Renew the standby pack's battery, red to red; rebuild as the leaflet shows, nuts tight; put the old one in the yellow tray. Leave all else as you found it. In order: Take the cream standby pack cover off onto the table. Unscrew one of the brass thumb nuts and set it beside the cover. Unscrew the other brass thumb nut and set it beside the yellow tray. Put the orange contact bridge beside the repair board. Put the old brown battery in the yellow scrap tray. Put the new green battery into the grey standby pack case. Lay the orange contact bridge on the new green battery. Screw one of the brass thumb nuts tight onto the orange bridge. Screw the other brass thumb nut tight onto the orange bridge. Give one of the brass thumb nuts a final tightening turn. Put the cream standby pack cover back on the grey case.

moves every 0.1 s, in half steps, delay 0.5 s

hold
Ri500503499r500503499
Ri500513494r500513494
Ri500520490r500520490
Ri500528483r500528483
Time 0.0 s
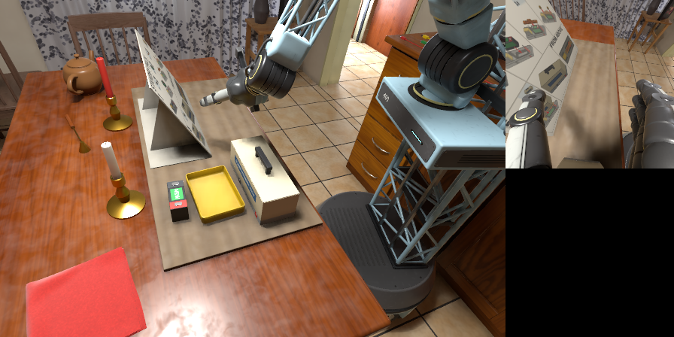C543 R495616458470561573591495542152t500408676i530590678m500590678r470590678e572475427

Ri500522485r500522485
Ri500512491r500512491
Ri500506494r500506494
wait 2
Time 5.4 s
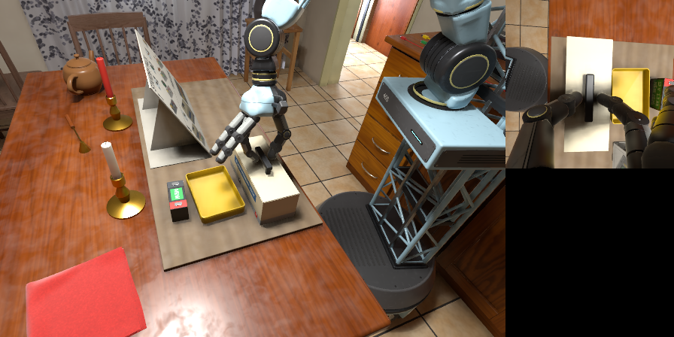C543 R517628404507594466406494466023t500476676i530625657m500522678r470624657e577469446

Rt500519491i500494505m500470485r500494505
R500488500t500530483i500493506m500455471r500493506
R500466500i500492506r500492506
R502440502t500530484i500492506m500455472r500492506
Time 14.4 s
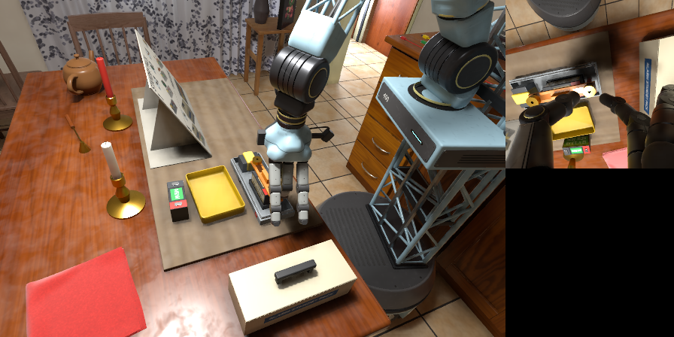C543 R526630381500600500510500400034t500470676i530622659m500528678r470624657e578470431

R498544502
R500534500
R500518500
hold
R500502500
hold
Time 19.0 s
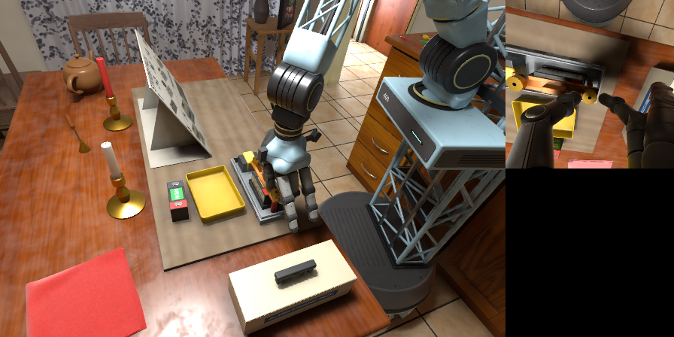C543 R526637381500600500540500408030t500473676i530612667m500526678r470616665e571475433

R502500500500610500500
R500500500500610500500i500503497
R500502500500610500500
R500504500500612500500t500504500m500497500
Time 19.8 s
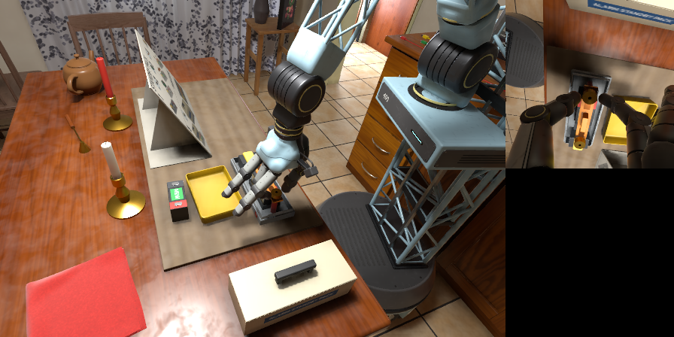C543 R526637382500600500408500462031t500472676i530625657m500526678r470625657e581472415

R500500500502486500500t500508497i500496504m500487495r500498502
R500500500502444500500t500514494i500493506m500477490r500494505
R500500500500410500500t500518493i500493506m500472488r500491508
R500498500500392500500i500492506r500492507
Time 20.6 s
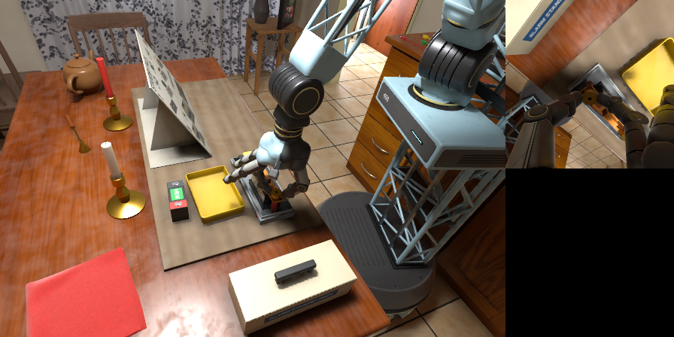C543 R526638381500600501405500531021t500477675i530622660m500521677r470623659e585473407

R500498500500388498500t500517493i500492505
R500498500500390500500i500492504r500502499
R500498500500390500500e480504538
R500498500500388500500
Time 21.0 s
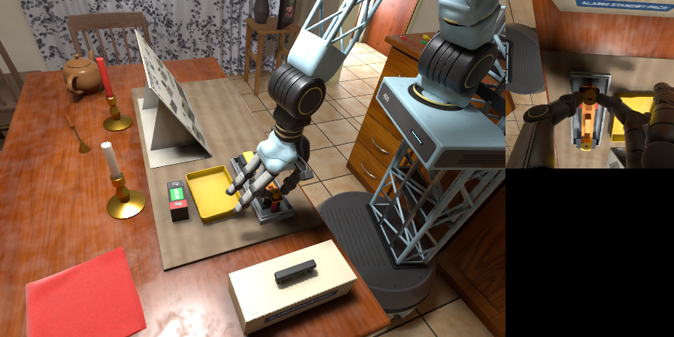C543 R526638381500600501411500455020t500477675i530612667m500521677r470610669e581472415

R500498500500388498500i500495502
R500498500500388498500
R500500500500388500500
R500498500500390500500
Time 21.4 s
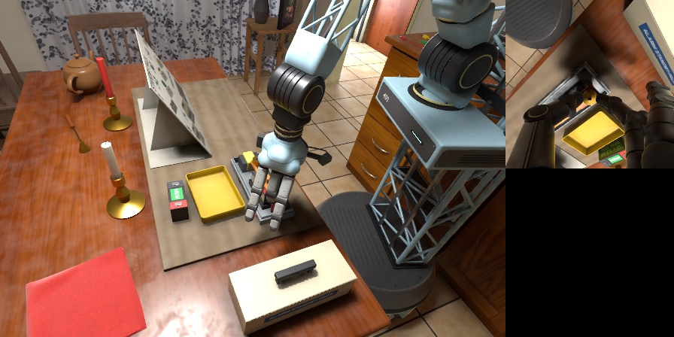C543 R526637381500600501470501405020t500477675i530603673m500521677r470604673e575473424

R500498500500392500500
R500500500500394500500
R500498502500394500500
R500498500500394500500
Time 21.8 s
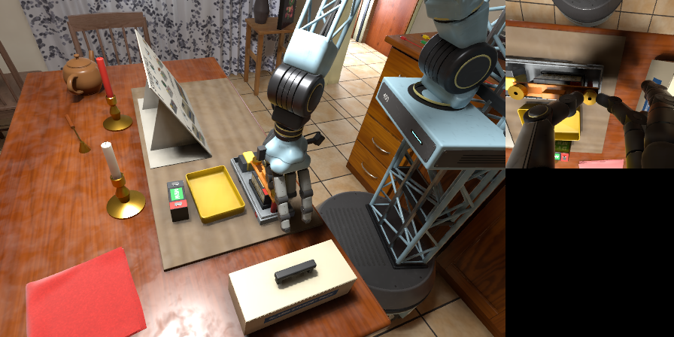C543 R526637381500600500547500412020t500477675i530596675m500521677r470607671e570475433

R500498500500394500500
R500500500500406500500
R498498500500432500500
R498498500500460500500
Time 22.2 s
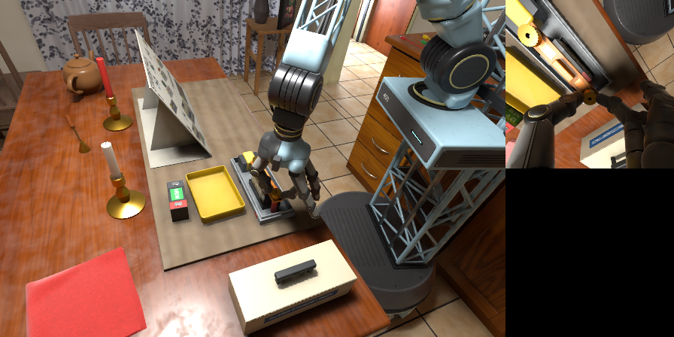C543 R526637381500600500595500470020t500477675i530595676m500521677r470607671e565478442

R500498500500482500500
hold
hold
hold
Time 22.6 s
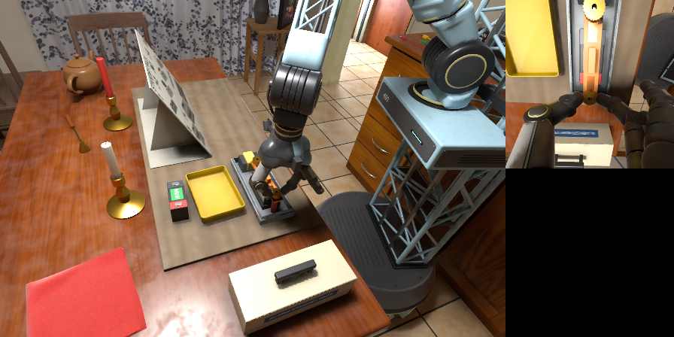C543 R526637381500600500591500541020t500477675i530595676m500521677r470607671e559483452

hold
hold
hold
hold
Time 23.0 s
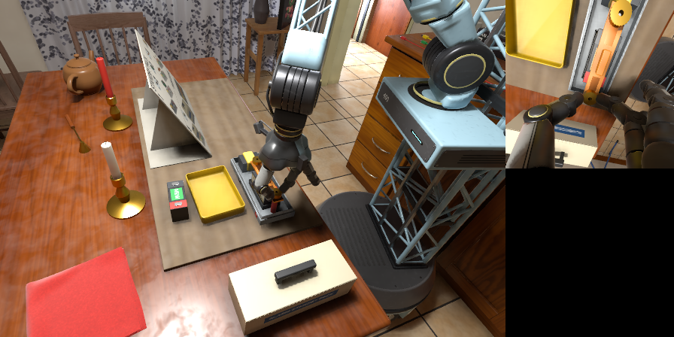C543 R526637381500600500582500558020t500477675i530595676m500521677r470607671e557485455

R498498502500516500500t500510497m500484495r500501500
R498496502500536500500t500501500m500498500
R500496500500566502500t500499500m500501500
R500496500500590502500r500500501
R502496500500604500500t500499500m500500499
R500498502500606500500t500499499m500500499
R500498502500606500500t500498499m500501499r500499500
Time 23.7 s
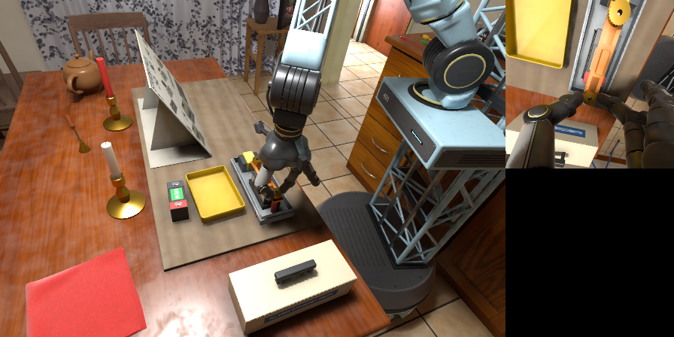C543 R526637381501600500586499551021t500477675i530595676m500521678r470607671e558484453

R500500500500606500500t500498500
R500498498500608500500t500499500m500501500
R500500500500610500500i500502499r500505497
R500500500500612502500t500499501i500514493m500501501
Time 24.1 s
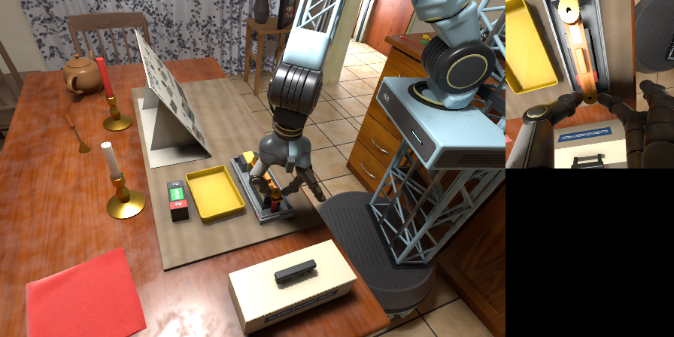C543 R526637381500600500600500500025t500475675i530595676m500523678r470607671e563480447

R500500502500612502500t500498501i500517491m500501501r500512492
R502498500500610500500i500516490m500501501r500516488
R502498500500610500500i500515489m500501500r500511491
R500498500500612500500i500513490
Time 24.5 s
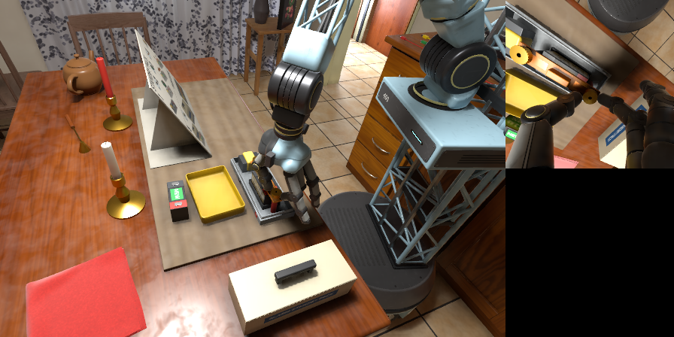C543 R526637381500600500572500431027t500474675i530595676m500524677r470601674e568476437

R500500500500612500500t500499500r500506496
R500500500500612500500i500505496r500506495
R500500502500610500500r500505496
R502500500500610502500r500507493
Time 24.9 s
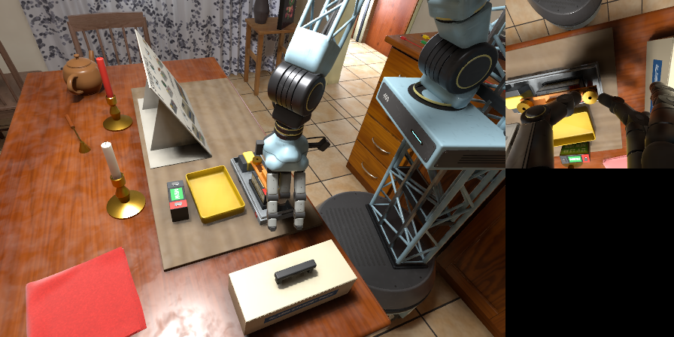C543 R526637381500600500501500400030t500473676i530611668m500526678r470611668e574473428

R500502500500610502500i500501499r500506495
R500504500500612500500t500504500m500496500
R500502500500610500500t500505500
R500500500500590500500m500495500
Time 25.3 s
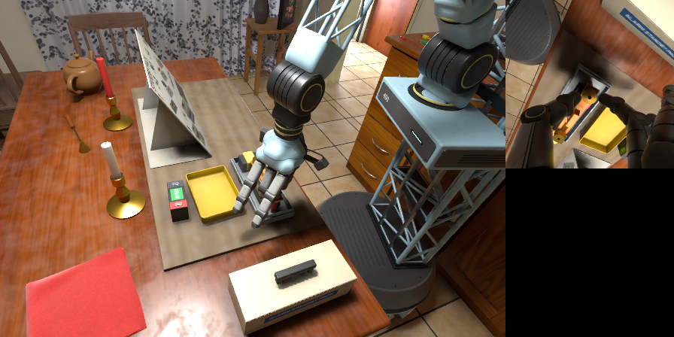C543 R526637381500600500429500429031t500472676i530623658m500526678r470617663e579472420

R502500500500562502500t500505500m500495500
R500500502500522502500t500501500m500498500
R500500500500486500500t500506498i500497503m500491497r500498502
R500500500500444500500t500510496i500493506m500483493r500494505
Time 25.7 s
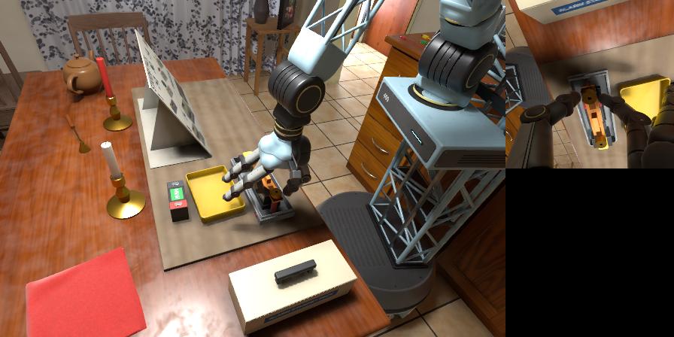C543 R526637381500600500400500501030t500472676i530624657m500526678r470625657e584472411

R500500500500412500500t500513495m500479491r500491508
R500498500500392500500i500492506r500492507
R500498500500388500500t500513495i500492506r500492506
R500498500500388500500i500492506r500492506
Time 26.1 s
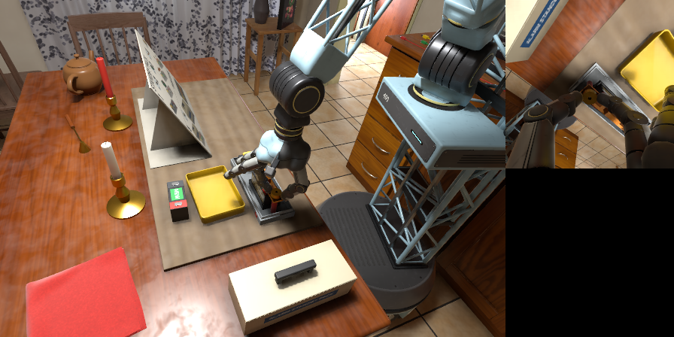C543 R526637381500600500411500546024t500476676i530625657m500523679r470625657e587472406

R500498500500388500500i500492505r500494504
R500498500502388498500t500513496i500492505r500498501
R500498500502388500500i500492505
R500500500500388500500i500492505r500502499
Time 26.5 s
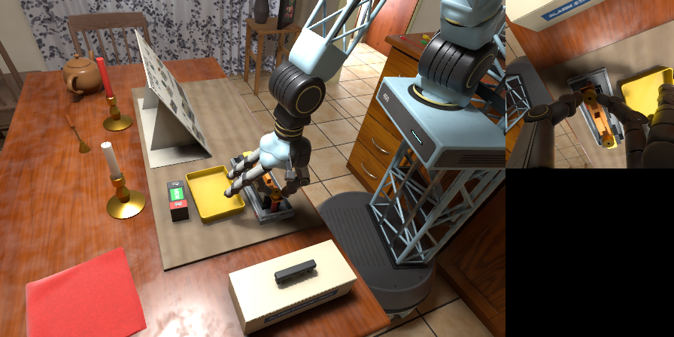C543 R526637381500600500400500494021t500477675i530618663m500521678r470617663e583472412

R500498500500388498500i500493504
R500500500500390498500
R500500500500390500500e478508541
R500498502500388500500i500498501
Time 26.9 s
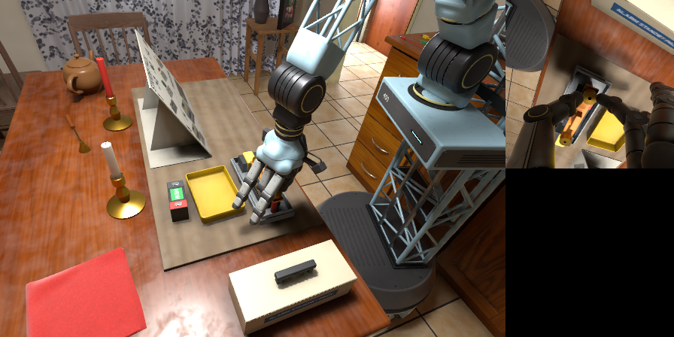C543 R526637381500600500435500424021t500477675i530608670m500521677r470606671e578472420

R500500500500388500500
R500500500500390498500
R500498500500392498500
R500500500500394500500
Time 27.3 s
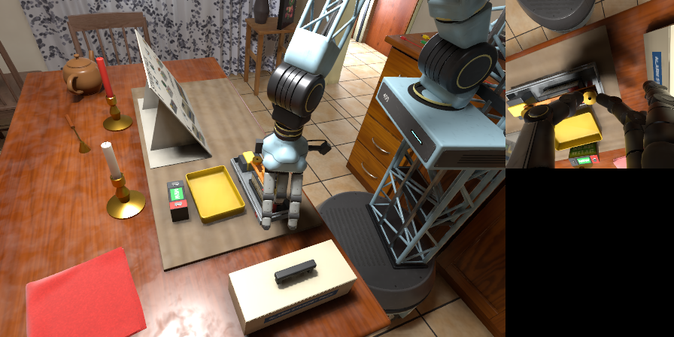C543 R526637381500600501509501400021t500477676i530600675m500521677r470606671e573474429

R500500502500394500500
R500500502500394500500
R500500500500394500500
R500498500500406500500
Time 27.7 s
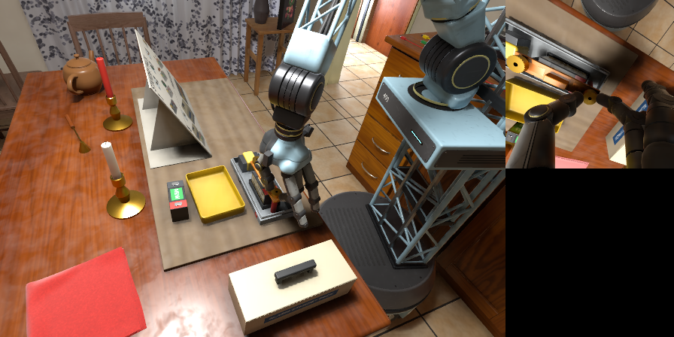C543 R526637381500600500577500436021t500477676i530598675m500521677r470607671e568476438

R500500500500430500500
R500500500500466500500t500507498m500489497r500501500
R500500500500504500500t500501500m500499500
R500498500500542500500t500499500m500501500
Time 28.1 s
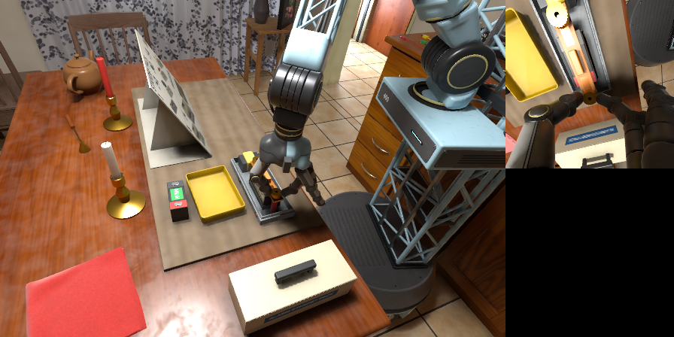C543 R526637381500600501600500507021t500477676i530598675m500521677r470607671e562480448

R500498502500576500500
R500496502500598500500t500499499m500500499r500499501
R500498500498606500500t500499500r500498502
R500498500498608500500t500497500m500503500r500499501
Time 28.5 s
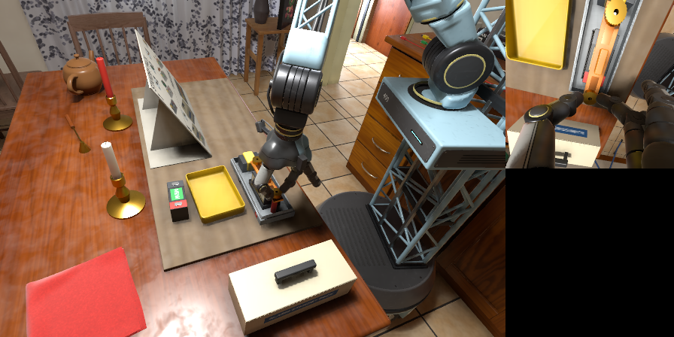C543 R526637381500600500584500554021t500477676i530598675m500521677r470607671e558484454

R500498500500608500500t500497500
R500498498500608500500t500498500m500502500
R500500498500608500500t500498500i500511494r500508495
R500500502500610500500i500516490
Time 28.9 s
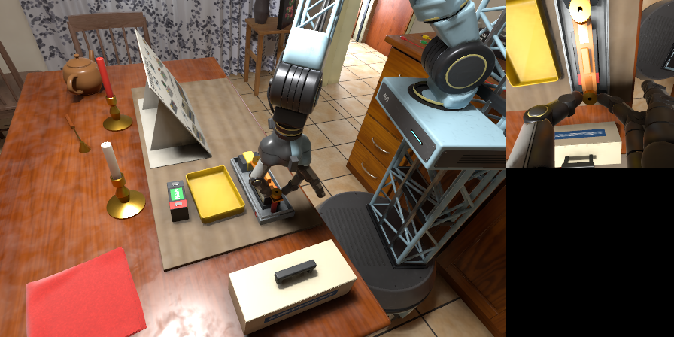C543 R526637382500600501599500512025t500475676i530598675m500523678r470607671e562480448

R500500502500610500500i500520487r500513490
R502498500500610500500i500516488
R502500500500612500500i500511491r500506495
R500500500500612500500i500505495r500505496
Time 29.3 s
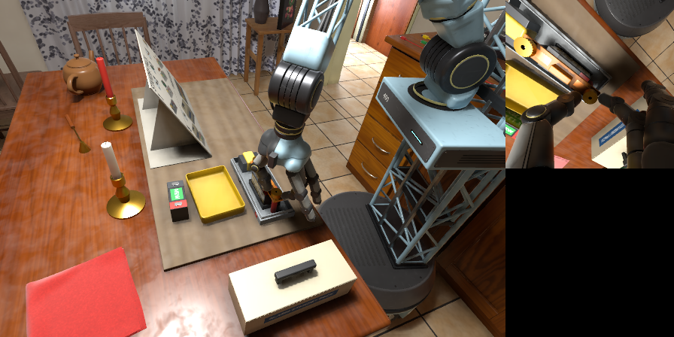C543 R526636381500600500580500439030t500473676i530598675m500526678r470607671e568476439

R500500500500612500500i500503497r500505496
R500498500500610500500i500503497
R500498500500610500500i500506495r500505495
R500500500500610500500r500504496
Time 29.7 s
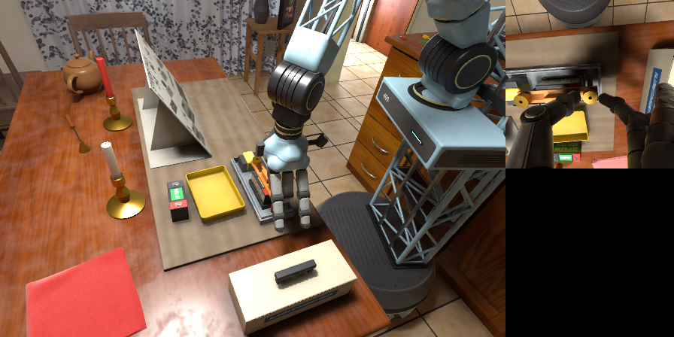C543 R526637382500600500513500401031t500472676i530619662m500526678r470616665e573474430

R500502500500612500500i500508493r500504496
R502504500500612502500t500502500i500503497m500499500
R502502500500612502500t500505500m500496500
R502500500500604500500r500504496
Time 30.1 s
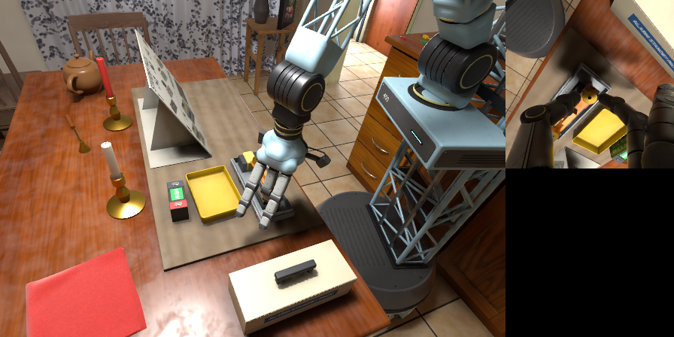C543 R526636381500600500438500421031t500472676i530618663m500526678r470620661e578472421

R500500500500578500500t500505500m500496500
R500500500500550500500t500505500m500496500
R500500500500524500500t500503499m500497499r500504496
Rt500507497i500495505m500489496r500501499
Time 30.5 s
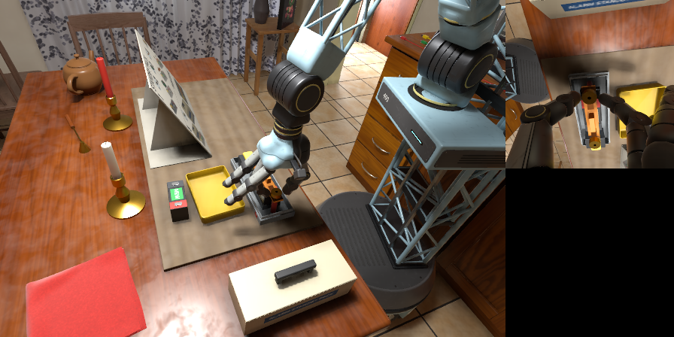C543 R526637381500600500401500489031t500472676i530625657m500526678r470621661e583472413

Rt500512495i500493506m500481493r500498502
Rt500513495i500493506m500481493r500494504
Rt500513495i500492506m500481493r500493505
R500498500500490500500i500492506r500494505
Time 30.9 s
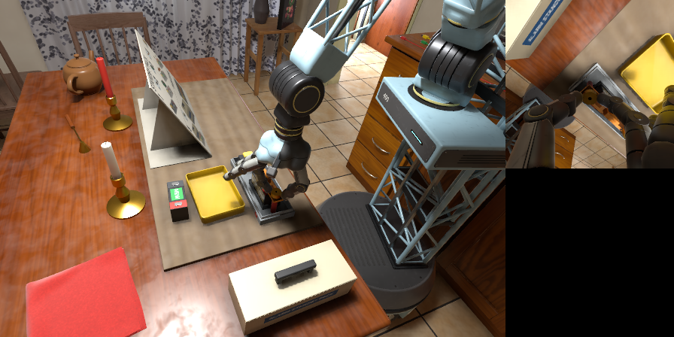C543 R526637381500600500411500546024t500476676i530624657m500523678r470620661e587472407

R500498500500474500500i500492506r500492505
R500500502500446500500i500492505
R500500502500416500500i500492505r500497502
R500498502500396500500i500493504
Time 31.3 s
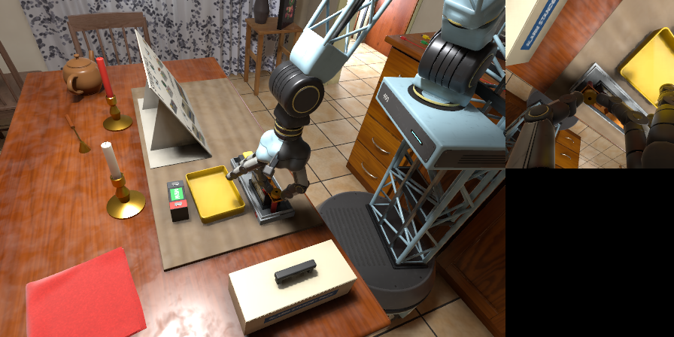C543 R526637381500600500413500549021t500477675i530619662m500521677r470616664e587472406

R500498500500388500500i500493504
R500498500500388500500
R498498500500388500500i500495502m500481493
R498498500500388500500
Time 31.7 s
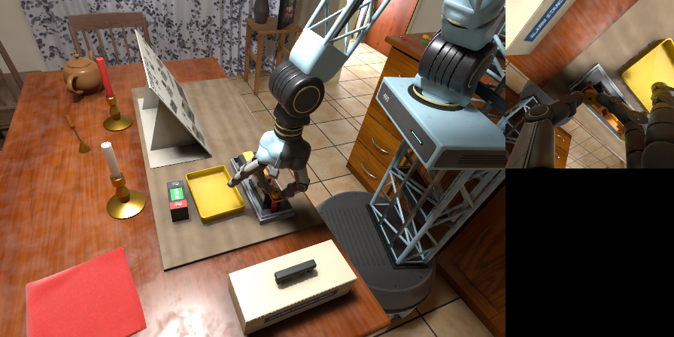C543 R526637381500600500405500532020t500477675i530610669m500521677r470604673e585472408

R498500500502388500500i500497501
R500500500502388500500i500496502
R500498500500388498500
R500498500500388498500
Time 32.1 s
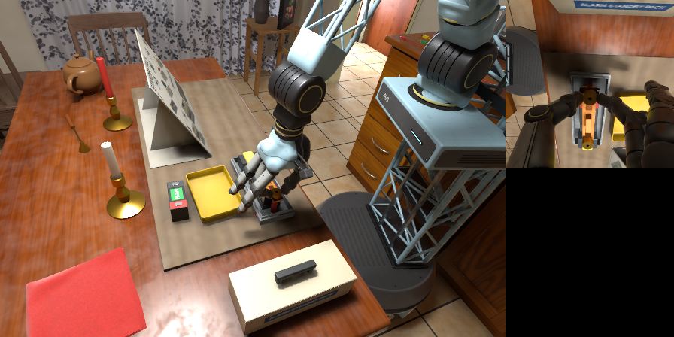C543 R526637381500600500410500457020t500477675i530601674m500521677r470605672e581472416

R500500500500390498500
R500500500500390500500
R500500500500388500500
R500498500500390500500
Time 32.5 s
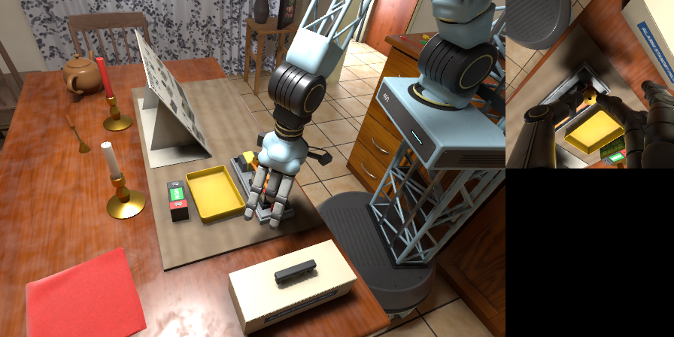C543 R526637381500600501468501405020t500477675i530597675m500521677r470605672e576473424

R500498500500392500500
R500500500500394500500e474516541
R500500500500394500500
R500500500500394500500
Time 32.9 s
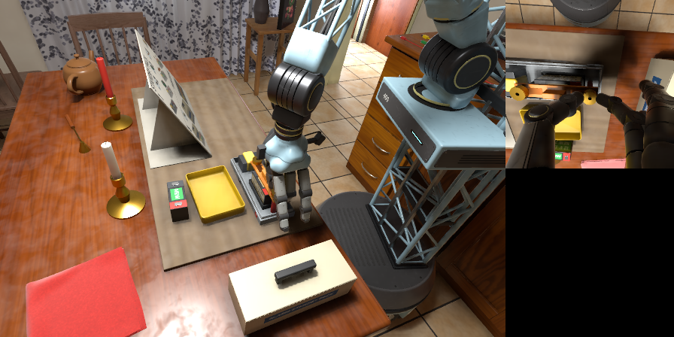C543 R526637381500600500545500410020t500477675i530594677m500521677r470605672e570475434

R500500502500394500500
R500500500500404500500
R500500500500428500500
R500500500500462500500t500508497m500488496r500502499
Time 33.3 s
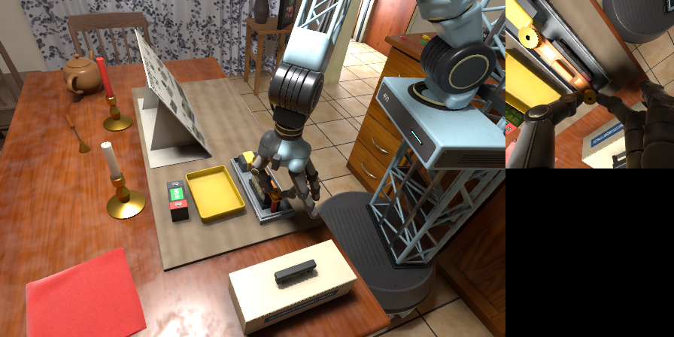C543 R526637381500600500595500467020t500477675i530594677m500521677r470605672e565478443

R500498500500500500500t500501500m500498500r500501500
R500498500500536500500t500499500m500501500
R500498500500572500500
R500498500500596500500t500499500
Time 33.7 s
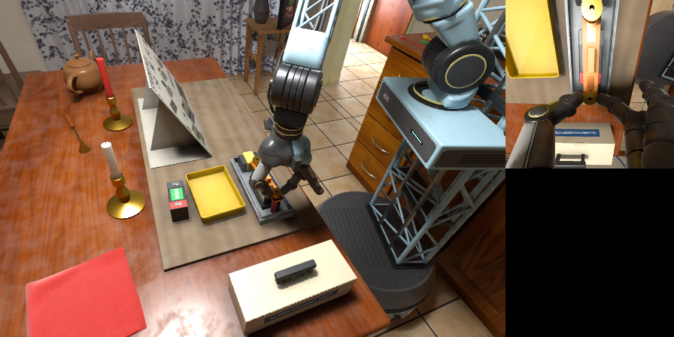C543 R526637381500600500592500539020t500477675i530594677m500521677r470605672e559483452

R500498500500606500500m500500499
R500498502500608500500t500498500m500502500
R500498500500608500500m500502500
R500498500500608500500m500502500
